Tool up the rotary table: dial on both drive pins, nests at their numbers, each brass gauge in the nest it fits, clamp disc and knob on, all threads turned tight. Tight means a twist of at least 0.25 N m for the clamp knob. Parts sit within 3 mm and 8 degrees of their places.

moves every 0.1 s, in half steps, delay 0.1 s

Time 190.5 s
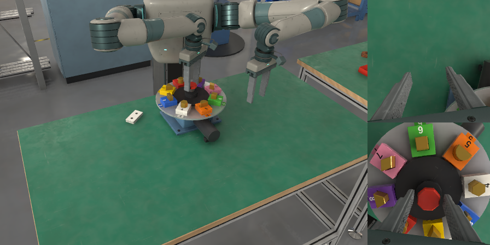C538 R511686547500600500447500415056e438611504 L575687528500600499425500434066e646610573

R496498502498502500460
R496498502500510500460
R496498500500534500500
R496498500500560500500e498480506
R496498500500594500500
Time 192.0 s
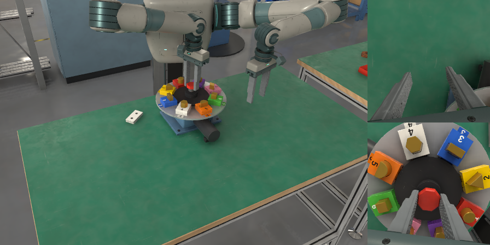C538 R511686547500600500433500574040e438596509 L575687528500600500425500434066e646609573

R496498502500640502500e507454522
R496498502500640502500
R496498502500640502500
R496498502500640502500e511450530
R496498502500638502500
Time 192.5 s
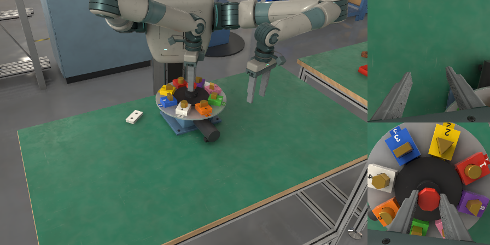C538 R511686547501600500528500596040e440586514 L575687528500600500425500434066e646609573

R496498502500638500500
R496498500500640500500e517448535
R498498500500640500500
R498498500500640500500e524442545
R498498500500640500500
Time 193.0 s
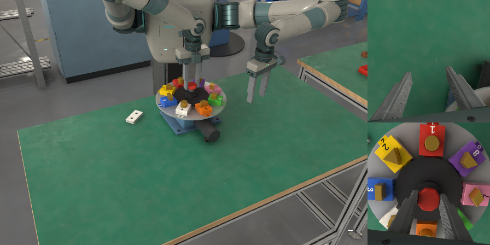C538 R511686547501600500596499527040e443574521 L575687528500600499425500434066e646609573

R496498500500636500500
R496498500500620500500
R496498500500600500500
R496498500500564500500
hold
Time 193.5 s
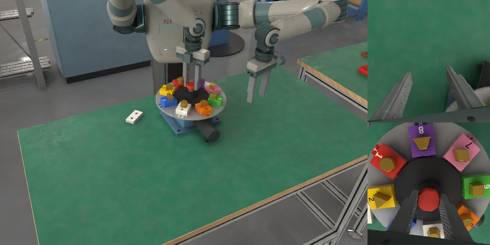C538 R511686547501600500580499440040e448563531 L575687528500600499425500434066e646610573

R496498500500512500500
hold
hold
hold
R498498502
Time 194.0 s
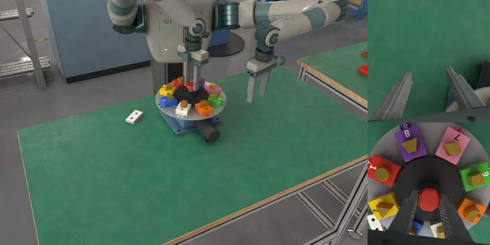C538 R511687547501600500570499428040e449561533 L575687528500600499425500434066e646610573

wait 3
R496498500500492500516
R496498500500484500500
R496498500500462500500
R498498502500438500500
R498498502500406500500
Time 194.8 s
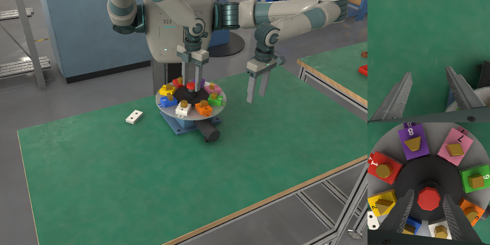C538 R510686547501600500576499435056e449562532 L575687528500600499425500434066e646610573

R498498502500382500500
R498500502500368500500
R498500502500364500500
R498500502500362500500e478560455
R498498502500362500500
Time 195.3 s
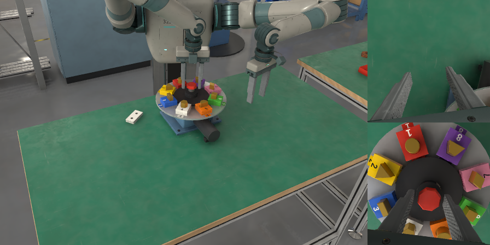C538 R510686547500600500599500511056e443573522 L575687528500600499425500434066e646610573

R498498502500360498500
R498498502500360500500e485556463
R496500502500360500500
R498500502500362500500e491550470
R498500502502362500500
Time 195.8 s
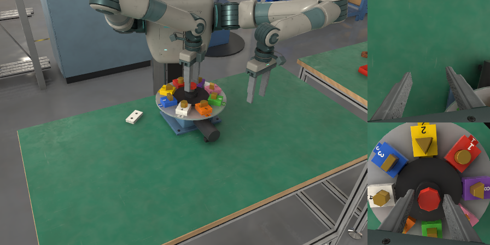C538 R510686547500600500543500590056e440585514 L575687528500600499425500434066e646610573

R498500502500360500500e493548476
R498498502500360500500
R498498502500360500500
R498498502500362500500e495546480
R498500502502362500500
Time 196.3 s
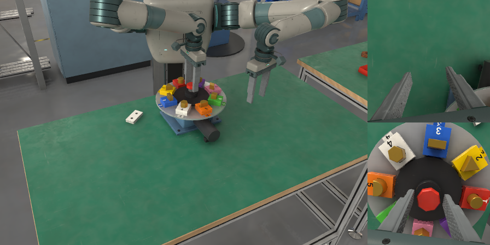C538 R510686547500600500446500584056e439595509 L575687528500600499425500434066e646610573

R496500502500360500500e497542484
R498500500500360500500
R498498500500360500500
R498498502500360500500e498540486
R498498502500360500500
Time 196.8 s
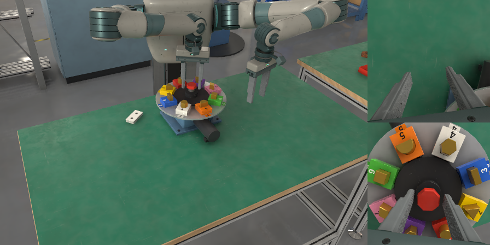C538 R510686547500600500400500498056e438604506 L575687528500600499425500434066e646610573

R498500502500360500500
R498500502500362500500e500538490
R498500502500364500500
R498498502500378500500
R496498502500398500500
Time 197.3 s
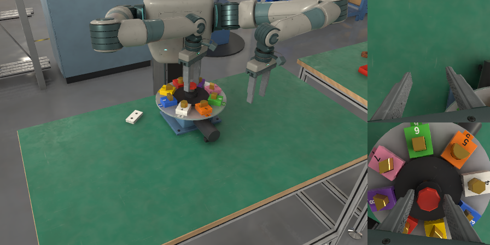C538 R511686547500600500448500414056e438612504 L575687528500600500425500434066e646610573

R498498502500428500500e500516496
R498500502500454500500
hold
R498500502500490500460
R498498502498502500460
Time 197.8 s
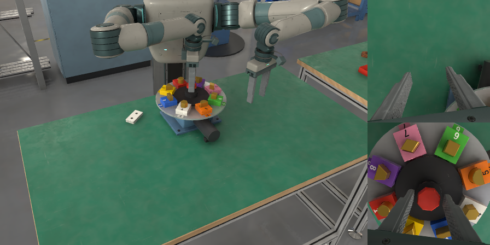C538 R511686547500600500498500400056e439615503 L575687528500600499425500434066e646610573

R498498500498510500460
R498498500500534500500
R498498500498560500500
R496498500498594500500e498476506
R496498500498618500500
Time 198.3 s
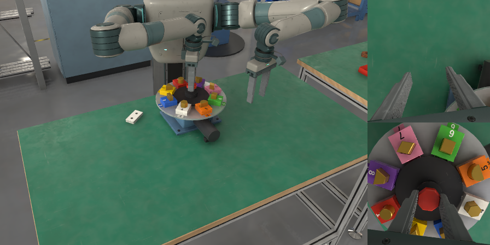C538 R511687547500600500483500401040e439614503 L575687528500600499425500434066e646610573

R496498500498634500500
R496498500498640500500e498462510
R496498500498644500500
R496498500498644502500e502454514
R496498500498644502500
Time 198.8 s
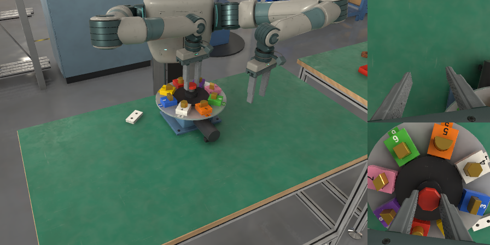C538 R511687547500600500411500455040e438608504 L575687528500600499425500434066e646609573

R496498500498644502500
R496498500500644502500e503458516
R496498500500644502500
R496498500500644502500
R496498500500642502500e505456518
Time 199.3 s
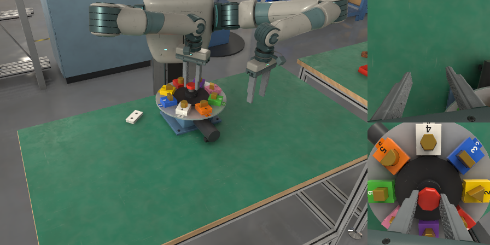C538 R511687547500600500416500554040e438599508 L575687528500600499425500434066e646610573

R496498500500642502500
R496498500500644502500
R496498500500644502500e507452524
R496498502500644502500
R496498502502644502500
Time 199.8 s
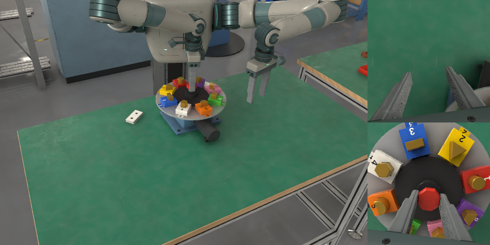C538 R511687547501600500504500600040e439589512 L575687528500600500425500434066e646610573

R496498502502644500500e511450530
R496498502500642500500
R496498502500642500500
R496498502500642500500e517446539
R496498502500644500500
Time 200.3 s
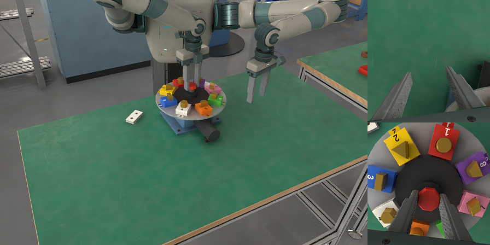C538 R511687547501600500588500547040e442578518 L575687528500600500425500434066e646609573

R496498502500644500500
R496498502500640500500e528444549
R496498502500624500500
R498498502500600500500
R498498500500564500500
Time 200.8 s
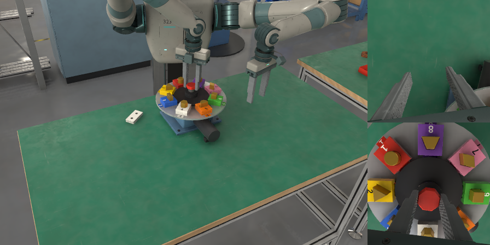C538 R511687547501600500587499450040e447566528 L575687528500600500425500434066e646610573

hold
hold
hold
hold
R498498502500496500516
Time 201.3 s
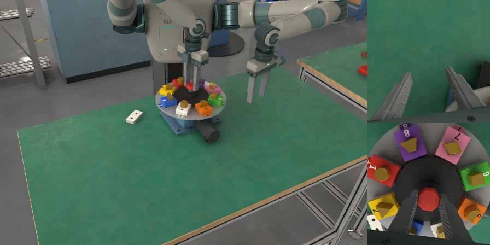C538 R511687547500600500569500428040e449563532 L575687528500600499425500434066e646610573

R498498502500486500500
R496498502500462500500
R496498502500438500500
R498498502500406500500
R498500502500384500500
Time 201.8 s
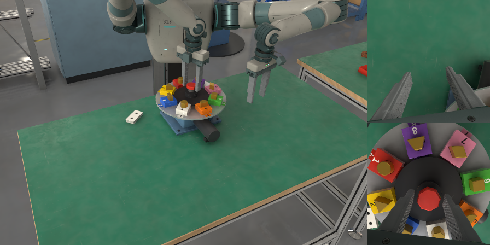C538 R510687547500600500581500441056e447565529 L575687528500600499425500434066e646610573

R498500502500368500500
R498500502500364500500e476560453
R498498502500362500500
R498498502500360498500e481556461
R498498502502360500500
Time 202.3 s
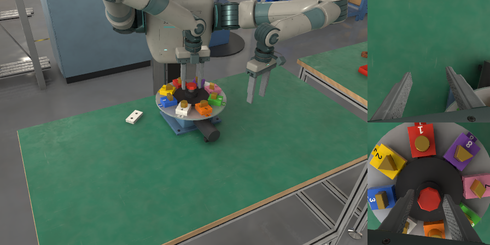C538 R510687547500600500596500529056e443576520 L575687528500600499425500434066e646610573

R498500502500360500500
R498500502500362500500e489556468
R498500502500362500500
R496498502500360500500e489550474
R496498502500360500500
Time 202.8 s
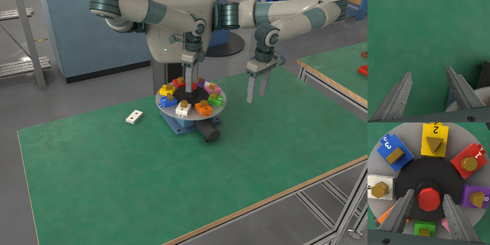C538 R511687547500600500526500597056e440587513 L575687528500600500425500434066e646610573

R496498502500360500500e493546478
R498500500502360500500
R498500502502360500500e495546480
R498500502502362500500
R498498502500362500500
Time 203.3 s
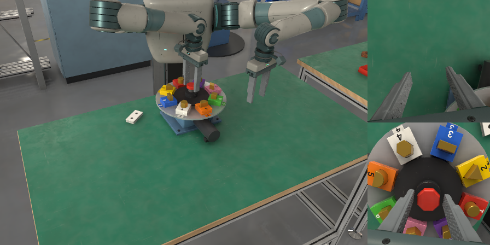C538 R510687547499600501431499572056e439597508 L575687528500600499425500434066e646610573

R498498502500360500500e500542486
R498498502500360500500
R498500502500360500500e500538488
R498500502500360500500
R498500500500360500500e498536488
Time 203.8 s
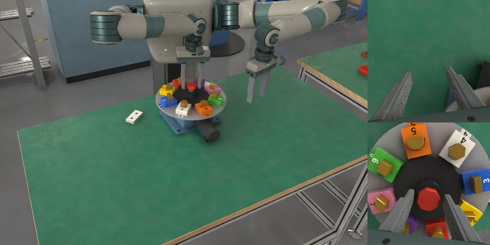C538 R510687547499600500402499480056e439606505 L575687528500600499425500434066e646610573

R498498502500362500500
R498498500500364500500
R498498502500378500500e496534490
R498500502500398500500
R498500502500428500500
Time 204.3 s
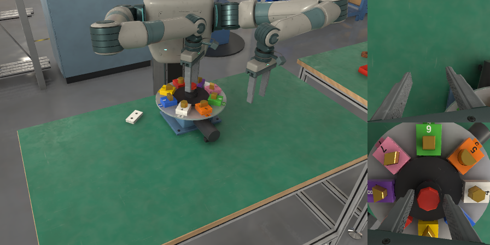C538 R510687547500600500463500407056e439614503 L575687528500600499425500434066e646610573

R498498502500454500500
R498498502
R498498502500490500460
R498500502500500500460
R498500500498510500460
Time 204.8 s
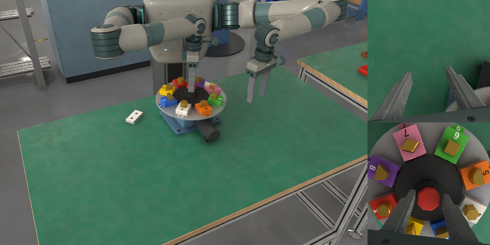C538 R510687547500600500497500400040e439616502 L575687528500600499425500434066e646610573

R498500500498534500500
R498500500498562500500e496484502
R498500500498594500500
R498500500498618500500e494466506
R498500500498634500500
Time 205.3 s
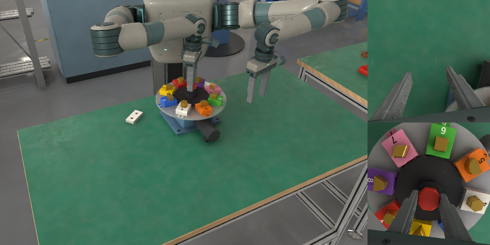C538 R510687547500600500468500405040e439614503 L575687528500600499425500434066e646610573

R498500500498640500500
R496500500498642500500e496462510
R496500500498642502500
R496500500498642502500
R496500500498644502500e502458514
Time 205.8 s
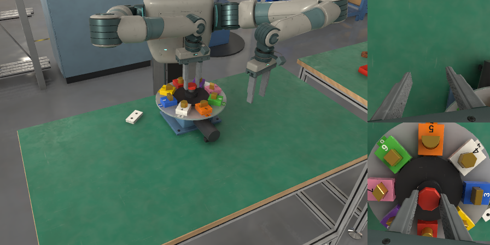C538 R511687547500600500403500475040e438607505 L575687528500600500425500434066e646610573

R496500500498644502500
R496500500500644502500
R496500500500642502500e503456516
R496500500500642502500
R496500500500642502500
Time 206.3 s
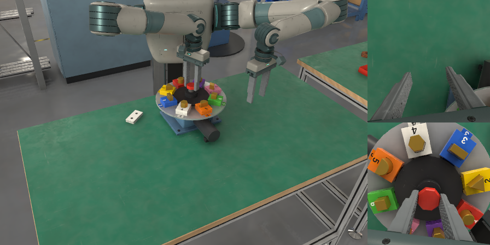C538 R511687547500600500429500570040e438598508 L575687528500600499425500434066e646610573

R496500500500644502500e507456520
R496500500500644502500
R496500502502644502500e507452524
R496500502502642502500
R496500502502642502500
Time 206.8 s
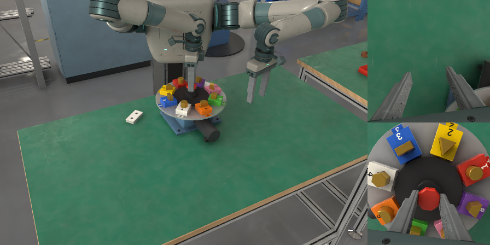C538 R511687547501600500524500597040e440588512 L575687528500600500425500434066e646610573

R496500502500642500500
R496500502500642500500e513448534
R496500502500642500500
R496500502500642500500
R496500502500642500500e524442543
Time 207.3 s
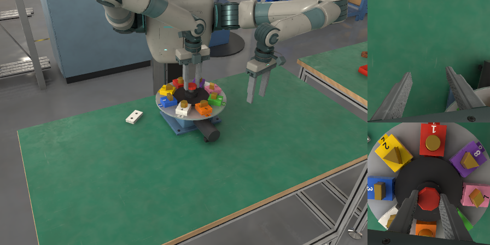C538 R511687547501600500596499529040e442577519 L575687528500600500425500434066e646610573

R496500502500640500500
R496500502500624500500
R496500502500600500500
R498500502500564500500
hold
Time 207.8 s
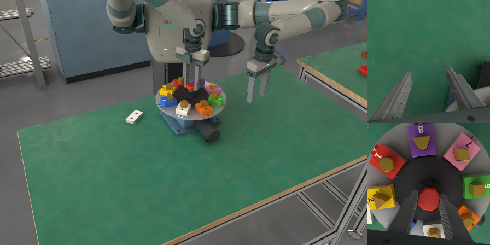C538 R511687547501600500579499439040e447566528 L575687528500600500425500434066e646610573

hold
hold
hold
R498500502500494500516
R498500502500486500500
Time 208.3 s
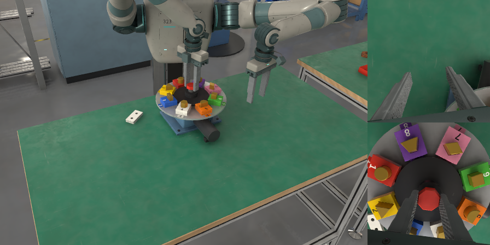C538 R511687547501600500570499429040e448564530 L575687528500600500425500434066e646610573

R498498502500462500500
R498498500500438500500
R498498500500406500500
R496500502500384500500
R496498502500370500500e476556455
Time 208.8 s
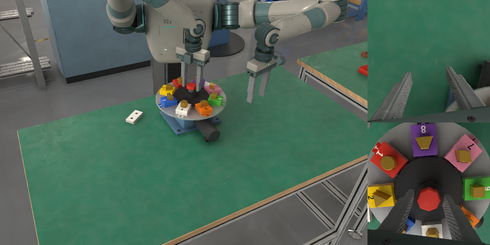C538 R511687547501600500589500455056e446568526 L575687528500600499425500434066e646610573

R498498502500364500500
R498498502500360500500
R498500502500360498500e483558463
R498500502500360498500
R498500502500360498500
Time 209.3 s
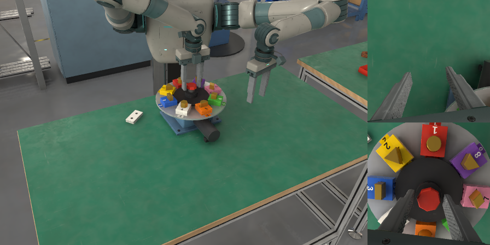C538 R510687547500600501587500549056e441580517 L575687528500600499425500434066e646610573

R498498502500360500500
R498498502500360500500e493550474
R498498502500360500500
R498500502500360500500
R498500502500362500500e495548478
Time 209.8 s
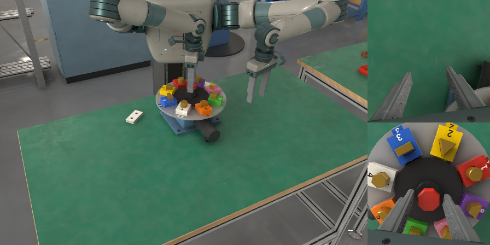C538 R510687547500600500504500600056e439591511 L575687528500600499425500434066e646610573

R498500500500362500500
R496498500500360500500e495542482
R498498502500360500500
R498498502500360500500
R498500502500360500500e498542486
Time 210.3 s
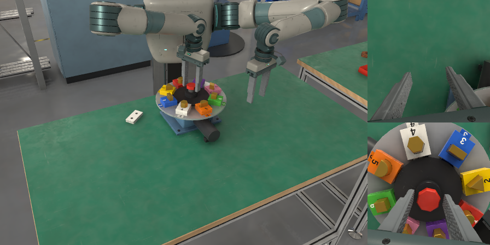C538 R510687547500600500417500556056e439600507 L575687528500600499425500434066e646609573

R498500502500360500500
R498500502500360500500
R498498502500360500500e498538488
R498498502500360500500
R498498502500360500500
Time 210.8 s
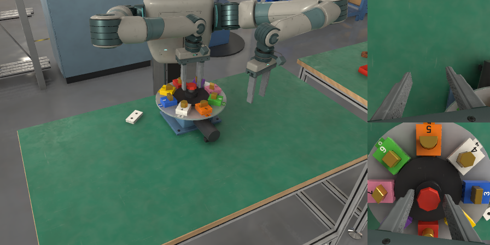C538 R510687547500600500409500458056e438609504 L575687528500600499425500434066e646610573

R496500502500364500500e500536492
R498500502500380500500
R498500502500400500500
R498498502500428500500
R498498500498454500500
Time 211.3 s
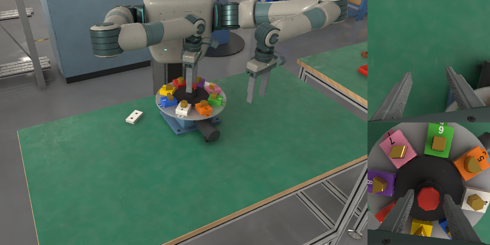C538 R510687547500600500479500402056e439615503 L575687528500600499425500434066e646610573

R498498502498476500500
R498500502500490500460
R498500502500500500460
R498498502500510500460
R498498502500534500500e496488502
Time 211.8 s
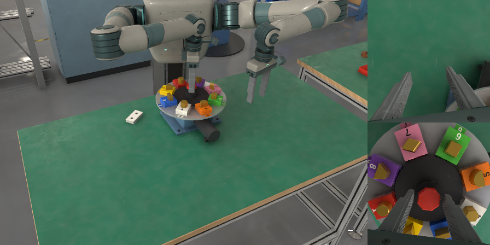C538 R511687547500600500499500400056e439617502 L575687528500600499425500434066e646610573

R498498502500560500500
R498500502500590500460
R498500500498612500490
R496498500498624500490e496468506
R496498500498630500490
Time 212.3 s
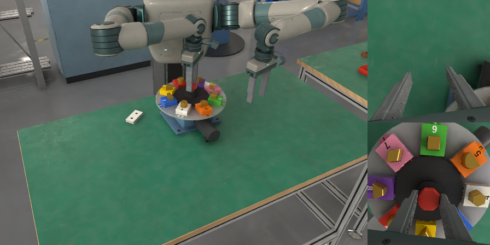C538 R511687547500600500455500411041e439614503 L575687528500600499425500434066e646610573

R496498500498632500500
R496498500500632500500e498464512
R496498500500632502500
R496498500500632502500
R496498500500632502500
